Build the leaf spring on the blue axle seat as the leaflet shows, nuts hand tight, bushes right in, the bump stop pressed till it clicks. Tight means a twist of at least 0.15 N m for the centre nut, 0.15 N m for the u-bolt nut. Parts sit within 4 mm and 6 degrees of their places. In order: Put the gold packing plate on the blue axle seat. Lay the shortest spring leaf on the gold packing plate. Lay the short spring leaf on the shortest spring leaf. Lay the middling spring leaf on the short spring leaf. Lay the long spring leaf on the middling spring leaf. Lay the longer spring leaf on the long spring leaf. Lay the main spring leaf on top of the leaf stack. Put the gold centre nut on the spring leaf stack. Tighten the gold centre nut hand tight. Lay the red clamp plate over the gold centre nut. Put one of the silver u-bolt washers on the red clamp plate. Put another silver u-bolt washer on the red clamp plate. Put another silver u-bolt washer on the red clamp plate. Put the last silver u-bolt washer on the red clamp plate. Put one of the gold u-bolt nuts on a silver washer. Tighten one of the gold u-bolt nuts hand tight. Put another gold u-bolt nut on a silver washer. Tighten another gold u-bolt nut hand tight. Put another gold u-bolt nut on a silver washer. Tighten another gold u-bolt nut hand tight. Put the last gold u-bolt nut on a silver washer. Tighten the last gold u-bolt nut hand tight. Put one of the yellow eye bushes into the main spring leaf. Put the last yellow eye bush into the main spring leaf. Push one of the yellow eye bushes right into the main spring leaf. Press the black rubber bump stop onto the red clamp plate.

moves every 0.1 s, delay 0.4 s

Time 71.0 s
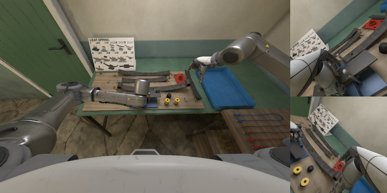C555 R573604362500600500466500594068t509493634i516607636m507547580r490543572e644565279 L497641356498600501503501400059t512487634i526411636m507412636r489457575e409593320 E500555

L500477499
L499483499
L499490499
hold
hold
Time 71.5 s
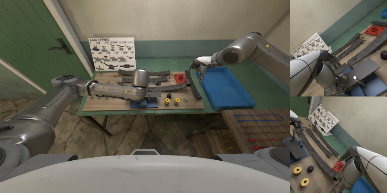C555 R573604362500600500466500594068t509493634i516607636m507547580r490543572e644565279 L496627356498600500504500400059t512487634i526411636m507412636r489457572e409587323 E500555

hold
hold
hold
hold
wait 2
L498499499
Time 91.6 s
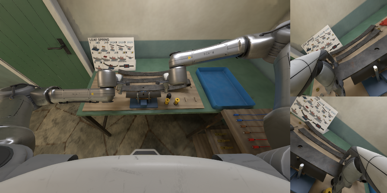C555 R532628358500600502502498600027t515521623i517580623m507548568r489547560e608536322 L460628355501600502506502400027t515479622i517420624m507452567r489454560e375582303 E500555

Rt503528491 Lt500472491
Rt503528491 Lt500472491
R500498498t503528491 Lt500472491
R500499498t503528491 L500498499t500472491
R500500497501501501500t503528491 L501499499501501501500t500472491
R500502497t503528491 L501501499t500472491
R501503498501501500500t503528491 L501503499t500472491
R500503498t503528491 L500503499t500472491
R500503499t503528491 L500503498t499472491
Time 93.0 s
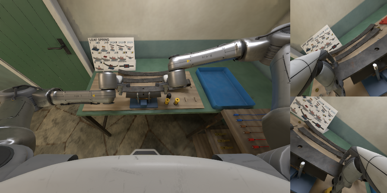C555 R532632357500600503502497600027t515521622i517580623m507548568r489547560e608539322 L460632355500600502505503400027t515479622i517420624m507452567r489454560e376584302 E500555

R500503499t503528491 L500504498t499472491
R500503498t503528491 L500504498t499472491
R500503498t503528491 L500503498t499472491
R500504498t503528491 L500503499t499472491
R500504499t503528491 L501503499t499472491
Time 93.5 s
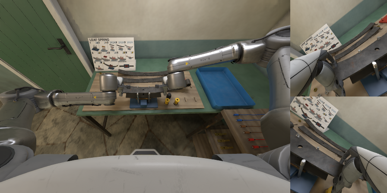C555 R532635357500600503503497600027t515521622i517580623m507548568r489547560e607542323 L460635356500600502505502400027t515479622i517420624m507452567r489454560e376586301 E500555

R501504499t503528491 L501504499t499472491
R501503499t503528491 L501503499t499472491
R500503498t503528491 L500503498t499472491
R500503498t503528491 L500503498t499472491
R500504498t503528491 L500504498t499472491e500501500
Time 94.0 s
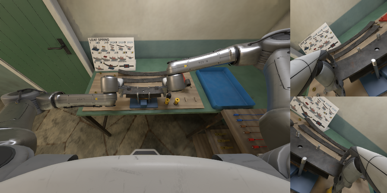C555 R532638357500600503503497600027t515521622i517580623m507548568r489547560e607544323 L460638356500600502505502400027t515479622i517420624m507452567r489454560e376588300 E500555

R500504499t503528491 L500504499t499472491e501500501
R500504499t503528491 L500504499t499472491e501501500
R501503499t503528491 L501503498t499472491e501502500
R501503498t503528491 L501503498t499472491e501503500
R500503498t503528491 L500503499t499472491e501503500
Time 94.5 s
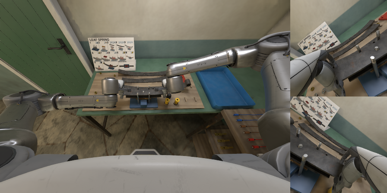C555 R532641357500600502503498600027t515521622i517580624m507548568r489547560e606546324 L460641356500600502505503400027t515479622i517420624m507452567r489454560e376589300 E500555

R500503499t503528491 L500504499t499472491e501503499
R500503499t503528491 L500503498t499472491e501502499
R500503499t503528491 L500503498t499472491e501501500
R500504498t503528491 L500503499t499472491e501502500
R500504498t503528491 L500504499t499472491e501502500
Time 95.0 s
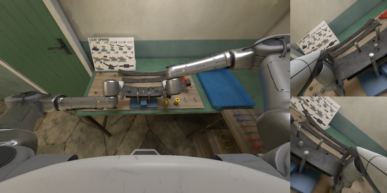C555 R532644357500600502503498600027t515521622i517580624m507548568r489547560e606548324 L460644356500600502505502400027t515479622i517420624m507452567r489454560e377591299 E500555

R500502499t503528491 L500502499t499472491e501502500
Rt503528491 Lt499472491e501501501
Rt503528491 Lt499472491
Rt503528491 Lt499472491
Rt503528491 Lt499472491
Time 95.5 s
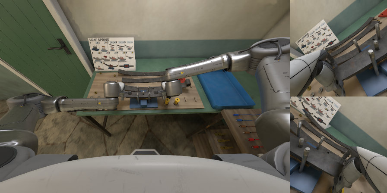C555 R532647357500600503503497600027t515521622i517580623m507548568r489547560e605550324 L460647356500600503505503400027t515479622i517420624m507452567r489454560e377592298 E500555

Rt503528491 Lt499472491
Rt503528491 Lt499472491
Rt503528491 Lt499472491
Rt503528491 Lt499472491
R500501499t501515497i502485496 L501501499t499485497i503515496
Rt500499500i500499500 Lt500501500i500501500
Ri500501500 Li500499500
hold
R501500499t500501500 Lt500499500
Rt500499500i500501500 Lt500501500i500499500
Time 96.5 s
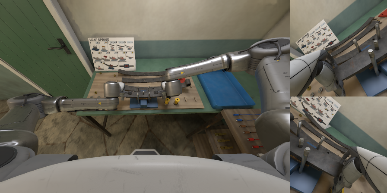C555 R532647358500600503503497600028t515520622i517581624m507548568r489547560e605551325 L460647356500600503505503400028t515480622i517419624m507452567r489454560e377592299 E500555

Rt499496503i500504504m500500501r500500501 Lt499504504i500496504m500500501r500500501
Rt498492506i500508507m500499506r500498505 Lt498508506i500492507m500501506r500502505
Rt499495504i500506505 Lt499504504i500494505m500502508r500501506
Rt500499502i500502502m500500507r500499506 Li500498502m500502508r500501506
Rt500500501m500500506r500499506 Lm500500506r500501506
Rt500500501m500500505r500499505 Li500501499m500499504
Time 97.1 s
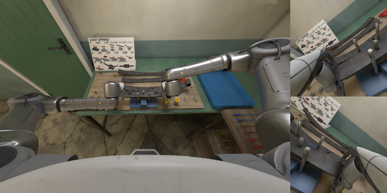C555 R532647358500600503503497600035t514516624i517585626m507548569r489547561e605551324 L460647356500600502505502400035t514484625i516414626m507452568r489454561e377592299 E500555

R500494499r500499504 L500494499t500501500m500499503r500501503
R500486499r500499502 L500486499t500501501
R500475498t501502498i500498499m500500501 L499478502t500498499i500501500r500500501e498486507
R500466498t500508499i500492499m500500499r500500499 L498473509t500493499i500507499m500500499r500500499e498481510
R501462505t500501499i499499499m500500501r499500500 L497476523t500499499i500502499m500500501r500500501e502482513
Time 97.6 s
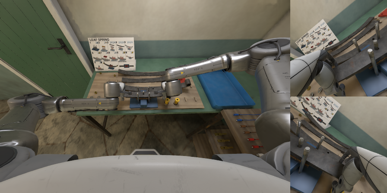C555 R532647357500600503503497600039t513513629i517589630m507547579r489544570e605550324 L460647356500600502505502400038t513486627i516411629m507453579r489456570e377592299 E500555

R504464516t500504500i500496500m500499500r500500499 L495487539t500497500i500504499m499500500r499500500e506486514
R506480529499499500500t500512498i501488498m500500498r500500498 L493495551500499500500t500490499i501510499m500500497r500499498e510489516
R508504539t500500499i500501500m499500500r500500501 L492498555t500501499i500499499m500500501r500500501e512489517
R510522544t500505499i501496498m500500499r500500499 L492499555t499500500i500500499m500500501r501500500
R510527545t499492500i500509499m500500502r500500502 L492498554t499507500i499493500m500500502r500500501
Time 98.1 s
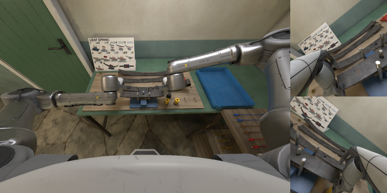C555 R532632359500600503503497600033t514517627i516585629m507547580r489544571e608539323 L459637363500600502505502400033t514484627i516415628m507453580r489457571e377585304 E500555

R511529545501499500500i499505499r500500501 L492498553501499500500
R511529544501499500500i499506500 L492499553
R511529544 L493510547e525501517
R510528545 L494527536e525509513
R509528543501499500500 L496539522501500500500
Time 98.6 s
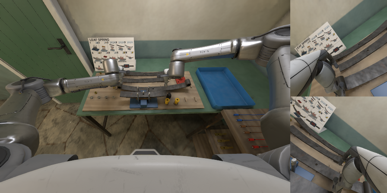C555 R536638380500600501502499600030t514519626i517583627m507547580r489543571e605544324 L455636391500600501506501400033t514484626i516416627m507453580r489456571e385580312 E500555

R509526540 L498545509
R508521533 L499541500
R506515524 L500532497
R504510514 L500519497
L500508498
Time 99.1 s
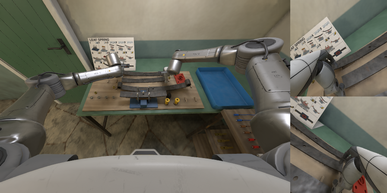C555 R541653404500600501500499600035t514516626i516586627m507547580r489544571e595556328 L452648410500600500506500400035t513485626i516414628m507453580r489456571e396585317 E500555

hold
hold
hold
hold
hold
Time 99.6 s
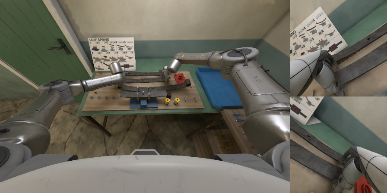C555 R544659414500600501500499600035t514515626i516586627m507547580r489544571e591562329 L452660410500600501506501400035t513485626i516414628m507453580r489456571e398591315 E500555

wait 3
R499499498 L499498499
hold
hold
L500499499
hold
R500500498 L500500499
